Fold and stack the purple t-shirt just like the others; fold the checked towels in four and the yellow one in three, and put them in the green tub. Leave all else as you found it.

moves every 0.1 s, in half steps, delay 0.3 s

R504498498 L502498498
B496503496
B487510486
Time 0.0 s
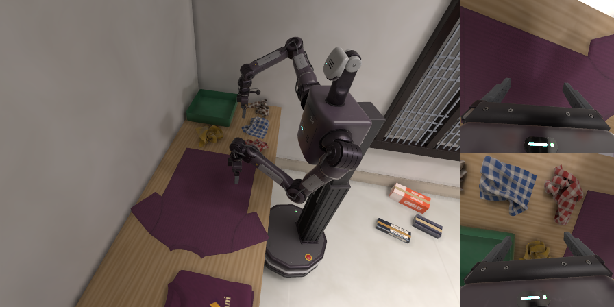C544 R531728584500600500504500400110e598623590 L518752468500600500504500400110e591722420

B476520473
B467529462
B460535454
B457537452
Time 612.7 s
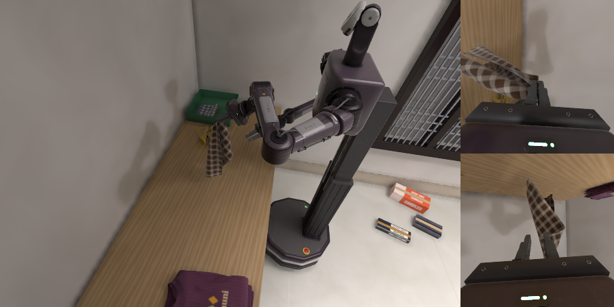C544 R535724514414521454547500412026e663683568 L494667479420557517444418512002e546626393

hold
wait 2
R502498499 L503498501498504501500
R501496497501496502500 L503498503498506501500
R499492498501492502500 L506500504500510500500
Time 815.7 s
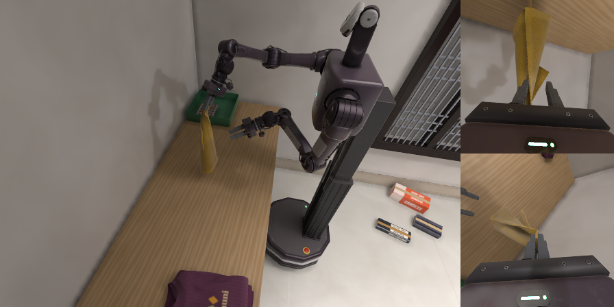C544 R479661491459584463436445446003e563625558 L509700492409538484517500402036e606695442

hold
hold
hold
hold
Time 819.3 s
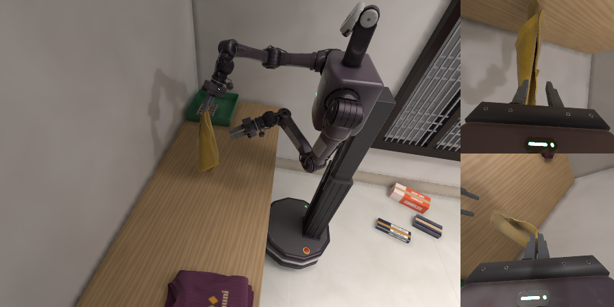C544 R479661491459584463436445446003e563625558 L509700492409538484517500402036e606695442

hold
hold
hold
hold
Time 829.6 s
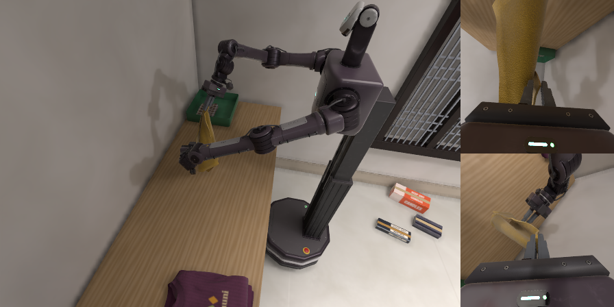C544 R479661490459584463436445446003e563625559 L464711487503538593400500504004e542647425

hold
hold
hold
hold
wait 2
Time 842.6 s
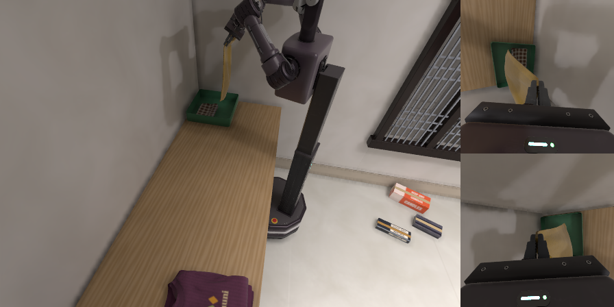C544 R511635684457581540583553483003e614583661 L500635626449584517417447517003e526569541

hold
hold
hold
hold
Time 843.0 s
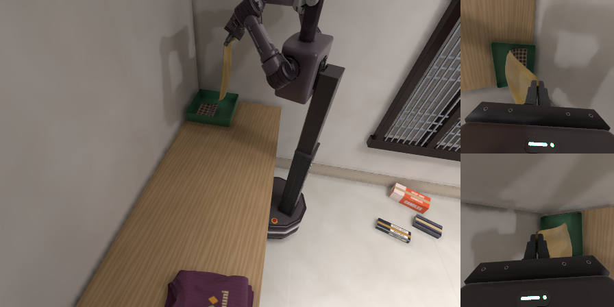C544 R511635684457581540583553483003e614583661 L500635626449584517417447517003e526569541

hold
hold
hold
hold
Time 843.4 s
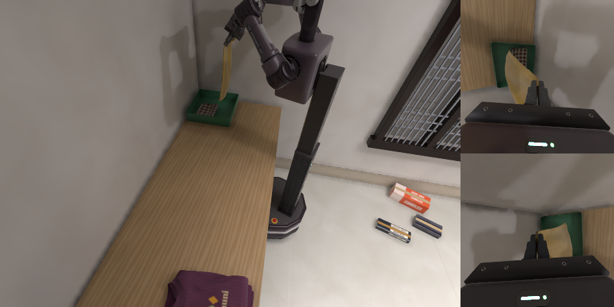C544 R511635684457581540583553483003e614583661 L500635626449584517417447517003e526569541

hold
R500498497 L499500496e507498504
R501500499 L497500494e510494502
R500504500 L497500494500502497500e507496502
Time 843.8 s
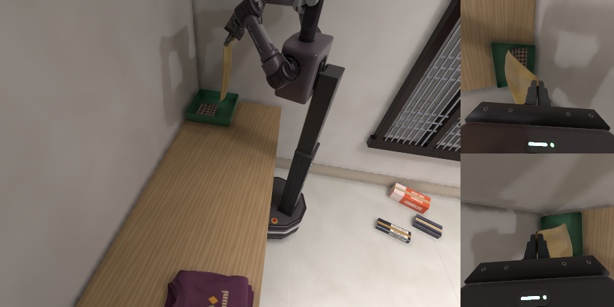C544 R511635684457581540583553483003e614583661 L500635626449584517417447517003e526569541

R500504500500500497500 L496502496e504498502
R499504501 L493502496e506498503
R497504503500502497500 L494504494500500497500e506498503
R498506504 L496504496e504500504
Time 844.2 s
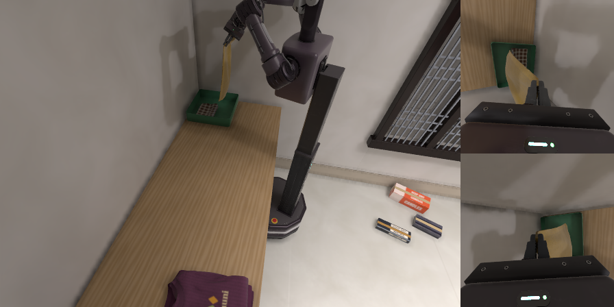C544 R511636685458581540584552483003e614583661 L499635626450585517416448517003e527568540

R501504501 L494502494e504500504
R501502501501500499500 L497500494500502497500e506498503
R501500499 L499500496e508498503
R500500497 L499498496e508498506
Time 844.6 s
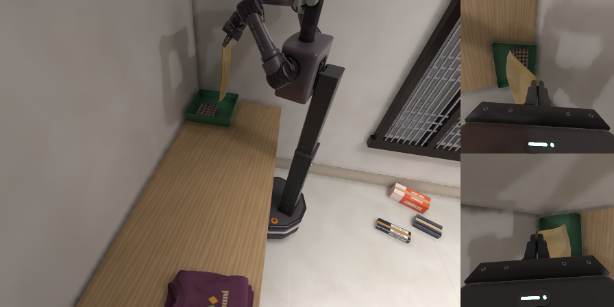C544 R510638686459582540584551482003e612583661 L498636626452586517416449517003e529566539

hold
hold
hold
R502498496
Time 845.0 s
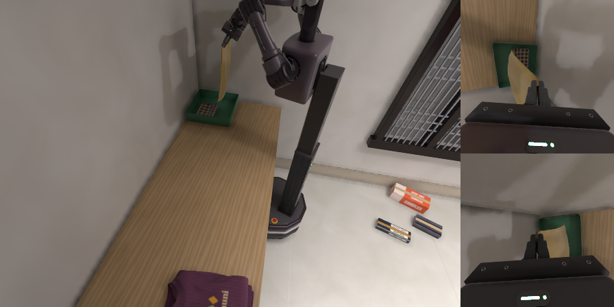C544 R510638687459582540585550483003e612583661 L497636626453586517415450518003e530565539

hold
hold
hold
hold
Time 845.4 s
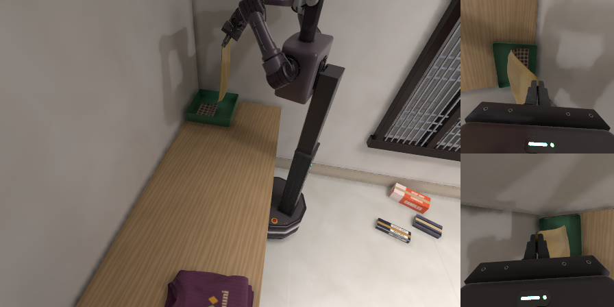C544 R510638687459582540585550483003e612584661 L497637626453586517415450518003e530565539

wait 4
L502500496
R502504496e492506500 L502506496e501512507
R502516496e492518500 L502516496e501522507
R502526496e492530500 L502526496e501534507
R502536496e492540500 L502538496e500542506
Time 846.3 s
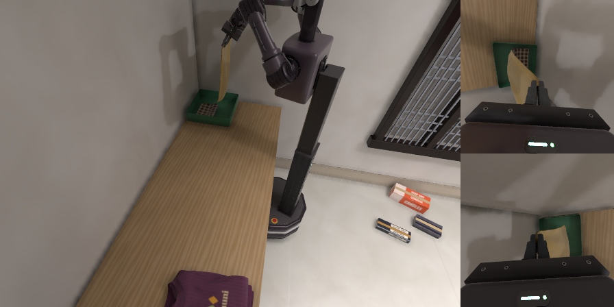C544 R510638687459582540585551483003e612584661 L497637626453586518415450518003e530566539

R502546496e493544501 L502548496e498548507
R502548496e493546501 L500548494e497548508
R502546496e493544501 L500544494e497548508
R502540496e492542500 L502540496e498546507
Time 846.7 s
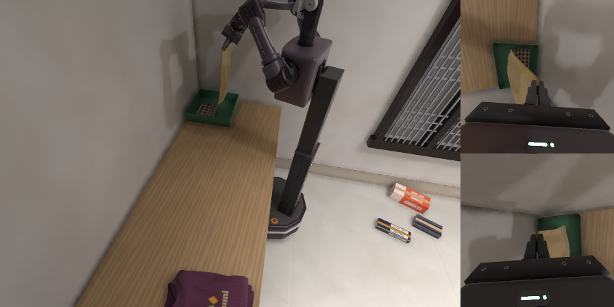C544 R510646687460582541585550483003e612592661 L497644626453586517415450518003e530574539

R502534496e493540498 L503536494e501544507
R502534496e493540498 L503536494e501544507
R502536496e493542498 L502538496e501546507
R502542496e492544500 L502542496e500548508
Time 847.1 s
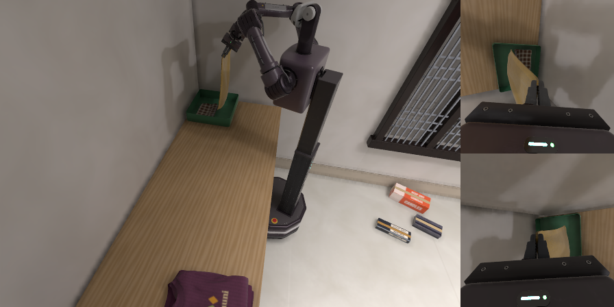C544 R510656687460582541585550482003e612601661 L497655626453586517415450518003e529583539

R502540496e492544500 L502542496e501546507
R500540497e494542500 L502540496e501546507
R502540496e493542498 L502540496e500546506
R502540496e494544500 L502540496e500546506
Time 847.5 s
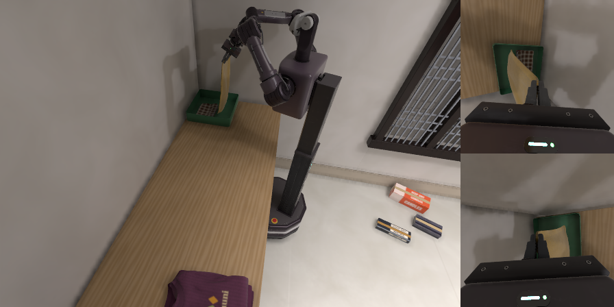C544 R510666687460582541585550483003e612611661 L497664626453586517415450518003e529592539

R503538497e493544501 L500540494e500546506
R503536497e493542498 L500536494e501546507
R502528496e492538497 L500530497e506544506
R502516496e492528497 L502518496e506532506
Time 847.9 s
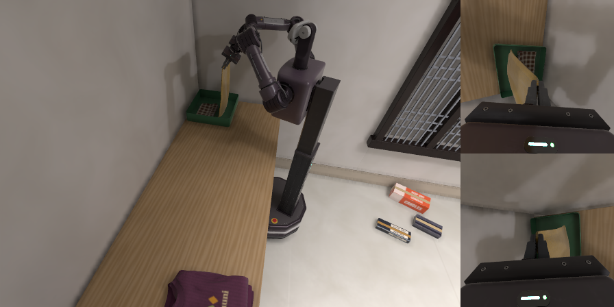C544 R510675687459582540585550483003e612620661 L497673626453586517415450518003e529602539

R502504496
L502498496
hold
hold
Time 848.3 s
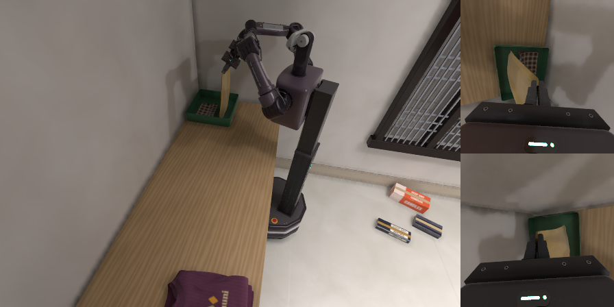C544 R510681687459582540585550483003e612626661 L497679626453586517415450518003e530608539

hold
hold
R503500497499500499500 L504500496
R507500496 L506500494499500499500
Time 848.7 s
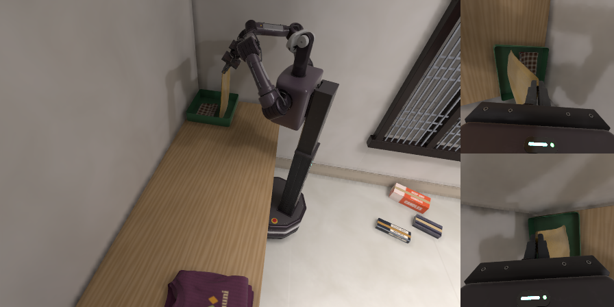C544 R510680687459582540585550483003e612626661 L497679626453586518415450518003e530608539

R511500495500500497500 L511500495
R516500496499500496500 L517502495499500496500
R518502496499502496500 L520502495499500496500
R521502496500502494500 L519502493499500496500
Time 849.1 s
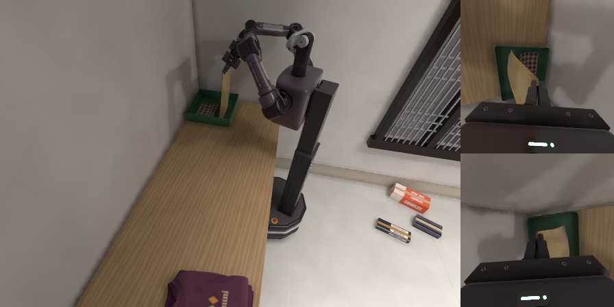C544 R511681687460583540585550482003e612626661 L498679625453587517415451518003e530608539

R523504495499500493500 L521504493497500494500
R523504495497500494500 L521504493497498494500
R521502496497500494500e504496499 L523502495497498494500
R521502496499500493500e503490494 L523502495497500494500e511498506
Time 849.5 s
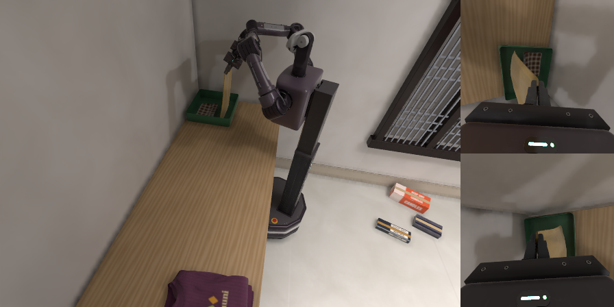C544 R515682687464584540587546482003e614626661 L502680625456588516413454518003e530608539

R520502495500500494500e503490494 L519502493499500496500e514494503
R519502493499500496500e503492494 L514502492499500496500e511496503
R511500495 L511502495
R507500496500500497500 L507500496
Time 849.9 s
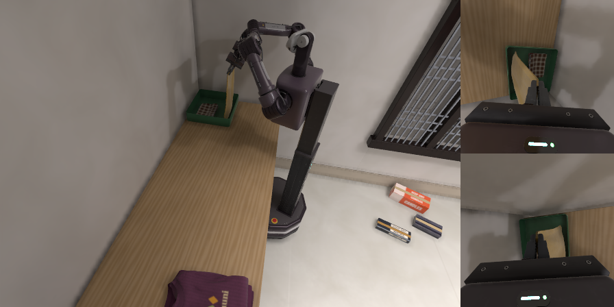C544 R519683686467586538589542481003e616625661 L507681625459590514411457519003e533607540

hold
hold
hold
hold
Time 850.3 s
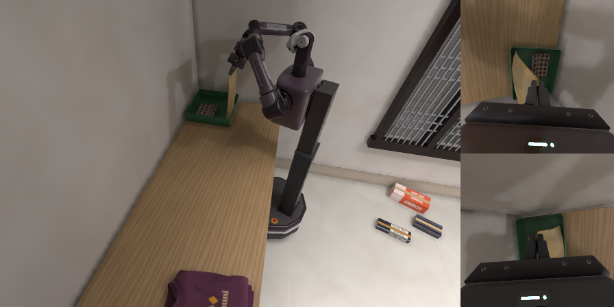C544 R522683686469587538590540481003e617624660 L509681624461591513411459519003e534606540

hold
hold
hold
hold
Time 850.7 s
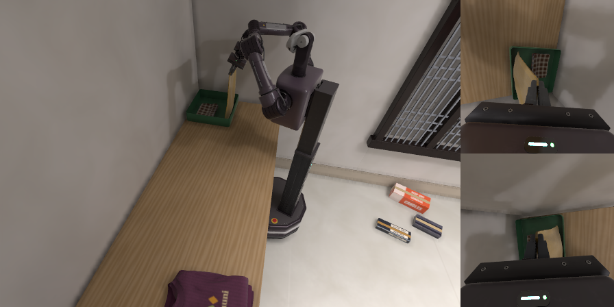C544 R522683686469587538590540481003e617624660 L509681624461591513411459519003e534606540

hold
hold
hold
hold
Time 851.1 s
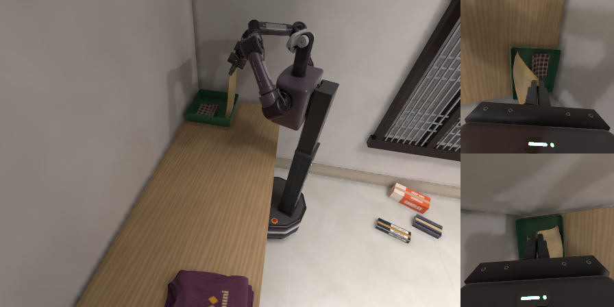C544 R522683686469587538590540481003e617624660 L509681624461591513411459519003e534606540

hold
hold
hold
hold
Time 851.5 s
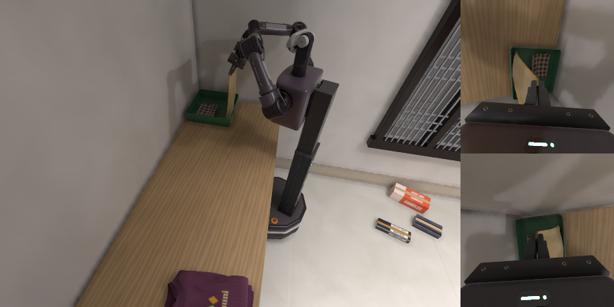C544 R522683686469587538590540481003e617624660 L509681624461591513411459519003e534606540

hold
hold
hold
hold
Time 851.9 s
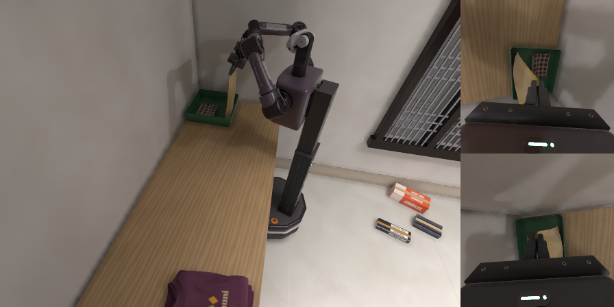C544 R522683686469587538590540481003e617624660 L509681624461591513411459519003e534606540

hold
hold
hold
hold
hold
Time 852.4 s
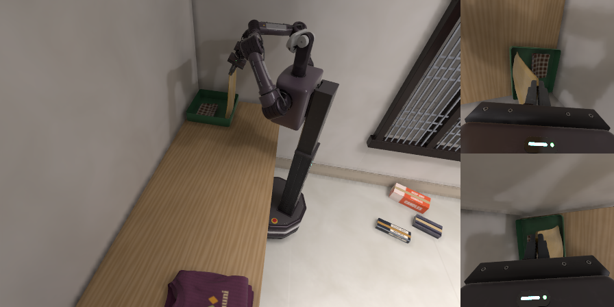C544 R522683686469587538590540481003e617624660 L509681624461591513411459519003e534606540

R500500497 L500500497
R496502498 L497504497
R492506500 L492508497
R489510500 L487512498
R483514500 L483512500
R480514499 L480514499
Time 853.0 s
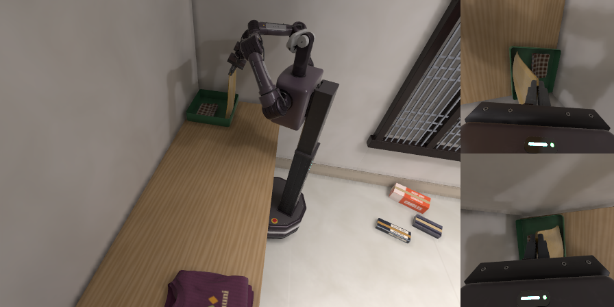C544 R521684687469587538590540481003e616624660 L508682625461591513411459519003e533607540

R479512501 L479512501
R479510501 L479510501
R477506502 L477508502
R477506502 L477506502
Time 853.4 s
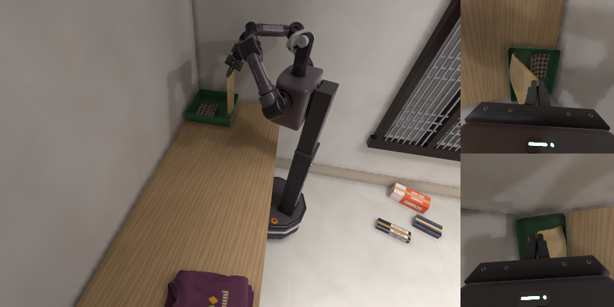C544 R516688687469587538590540481003e611625660 L503686625461591513411459519003e531609541

R477506502 L476506501
R476506501 L476508501
R477506499 L476508501
R479508501 L479508501
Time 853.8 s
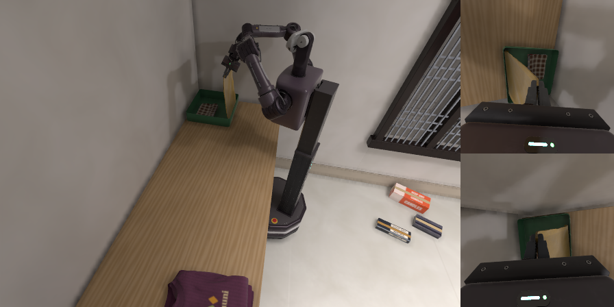C544 R511690689469587538590540481003e606625659 L498687627461591513411459519003e529611543

R480512502 L480510499
R479512501 L479514501
R479514501 L479516501
R480516502 L480518499
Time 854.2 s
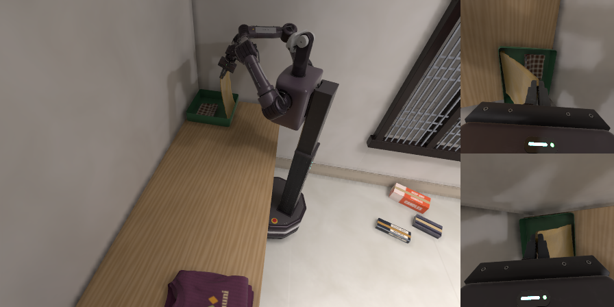C544 R505692690469587538590540481003e601626658 L492690628461591513411459519003e528613544

R483518500 L483518500
R486518500e478506494 L486518500
R490518498 L490520498
R496520498 L494520497501500499500e484524509
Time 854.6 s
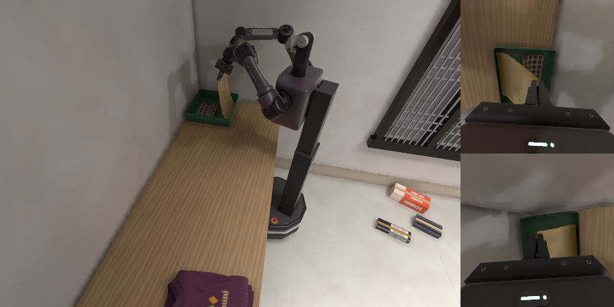C544 R501696691469587538590540481003e596628658 L488694629461591513411459519003e526616545

R500522497 L497520497500500497500
R500522497500500497500 L497522497500500497500
R500524497 L500526497500500497500
R499524496500500497500 L500526494500500497500
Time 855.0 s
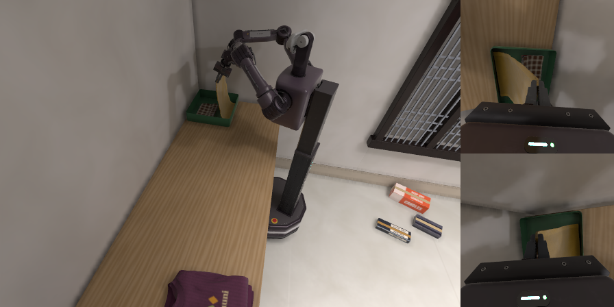C544 R499701691469587538590540481003e594630658 L486699629462591513410460519003e523620546

R500522497500500497500 L499522496500500497500
R502520496500500497500 L502520496
R502514496 L502514496499500499500e490522510
R502506496 L502508496e488522508
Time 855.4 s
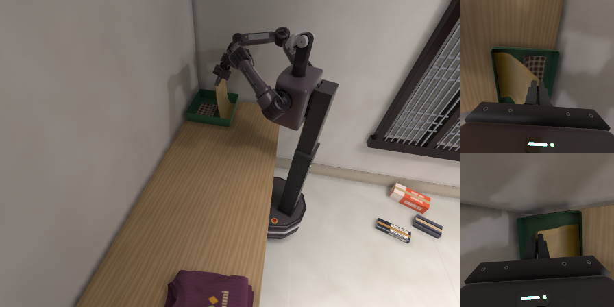C544 R499707691471588537591538481003e592632658 L485705629464592513410462519003e521622547

R503502497
hold
L502498496
hold
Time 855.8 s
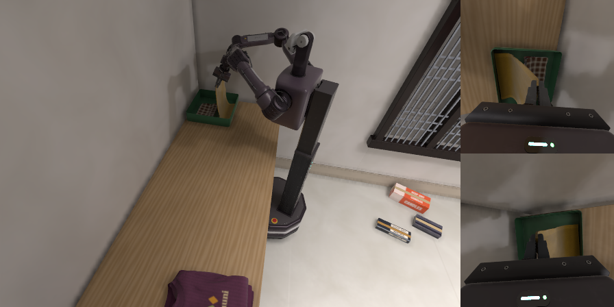C544 R498709691471588537591537481003e591633658 L485707629464593512409462519003e519625547

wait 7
R500494497 L502496496
R500490497 L500490497
R499482496 L499484496
R499476496 L499478496
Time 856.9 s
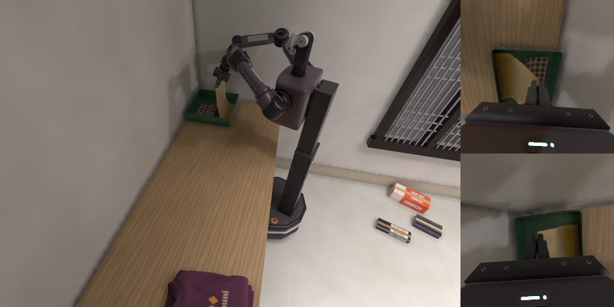C544 R499709691471588537591537481003e591633658 L485707629464593512409462519003e519625547

R497472497 L496472496501500501500
R496468498 L496468496
R496468498 L497468497
R497470497500502503500 L497470497
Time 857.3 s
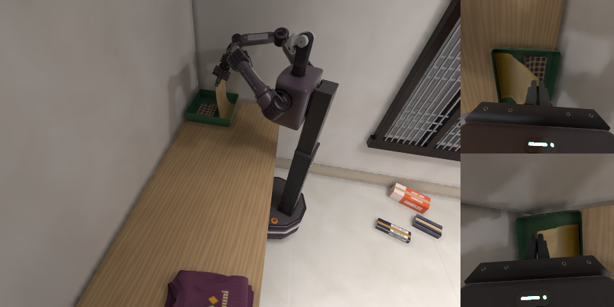C544 R498706691472588537591537481003e591631657 L485704629464593513409462519003e520623547

R499472499 L497472497
R499472499 L497472497500500503500
R497472497 L500474497
R499474496 L499476496
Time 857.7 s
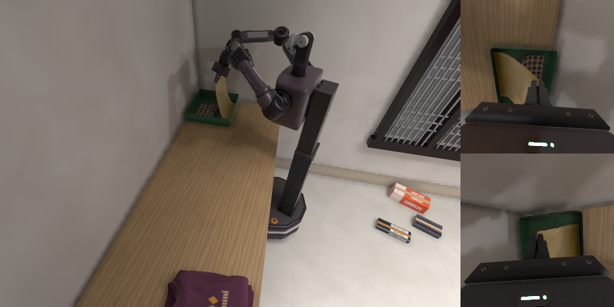C544 R497699691471588537590539480003e591629656 L484697629464592513410462519003e521621547

R499474496501500501500e493490490 L499476496
R499474499e495490489 L499476496501500501500
R500476497 L499478496
R500480497500500500500 L499480496
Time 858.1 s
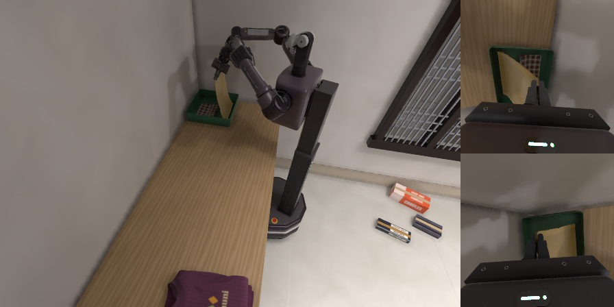C544 R496694692470588538590539480003e591627654 L483692630462592513410461519003e523619547

R500480497 L500480497
R500482497501500501500 L500482497
R502484496 L502484496
R504486496500500500500 L503486494
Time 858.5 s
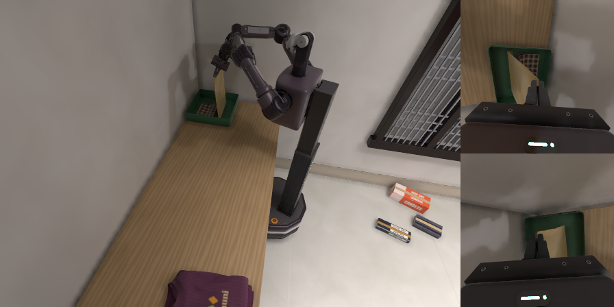C544 R496689692470587538590540481003e590625653 L483687630462591513410460519003e524618546

R504486496 L503488494
R502486496 L502488496
R502488496 L502488496
R503490497 L503490494
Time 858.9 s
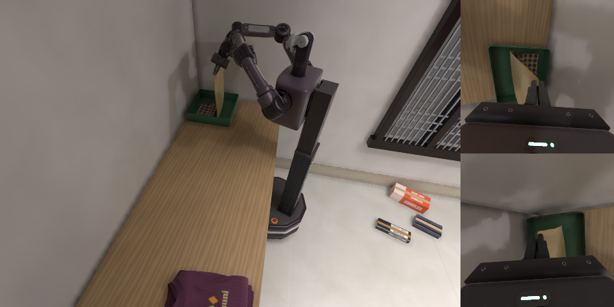C544 R496686692469587538590540481003e591624653 L483684630462591513410460519003e525617547

R504490496 L503492494
R504492496 L503492494
R504494496
L503498494
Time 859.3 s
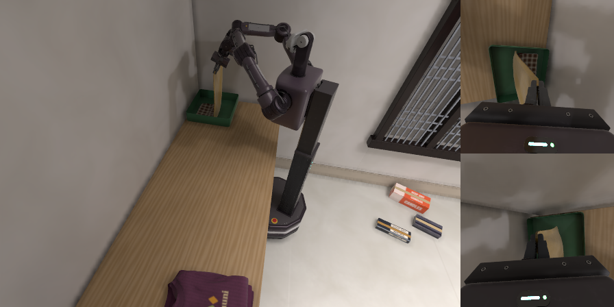C544 R496684692469587538590540481003e591624652 L483682630462591513410460519003e526617547

hold
hold
L502498496
hold
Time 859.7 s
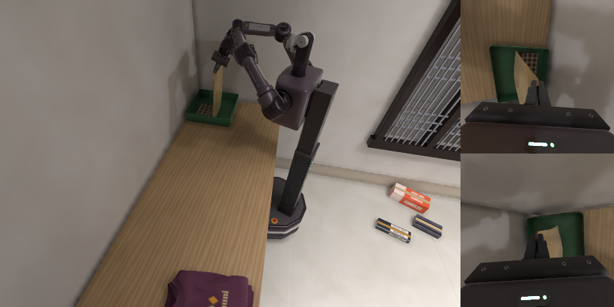C544 R496683692469587538590540481003e591623652 L483681630462591513410460519003e526617546

hold
hold
hold
hold
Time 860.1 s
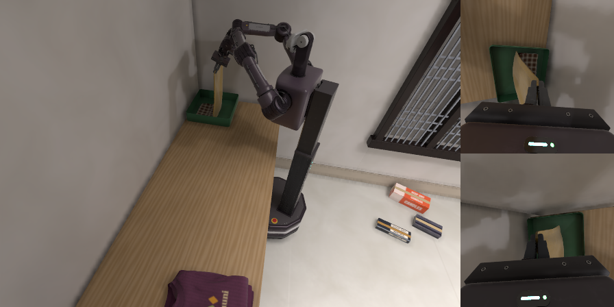C544 R496683692469587538590540481003e591623652 L483681630462591513410460519003e526617546

hold
hold
hold
hold
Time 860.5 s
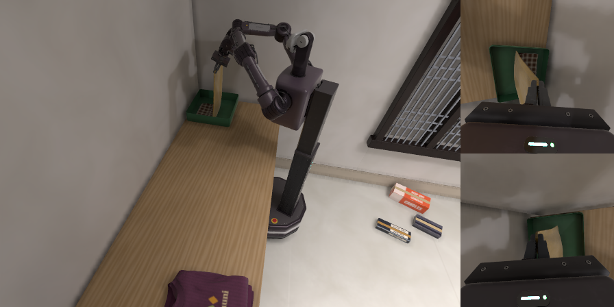C544 R496683692469587538590540481003e591623652 L483681630462591513410460519003e526617546

hold
hold
hold
hold
